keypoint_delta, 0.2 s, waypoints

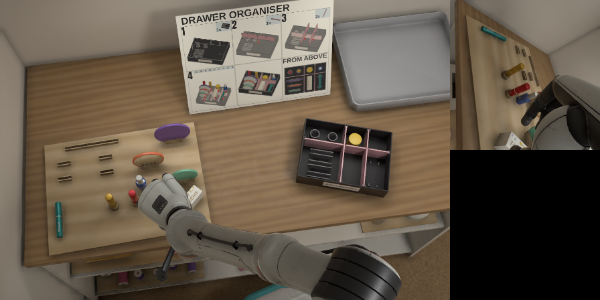R -139 1299 417, 20 95 26, -79 0 62, 23, tips 21 35 176, 21 97 178, 9 62 106, -14 57 93, -31 56 84. Base. Camera 1391, 0 91 41, 100 1 0

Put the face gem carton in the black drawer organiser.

R505521504504500496497500502t500500500i501501500m500500500r500500500l501501500 B501499500
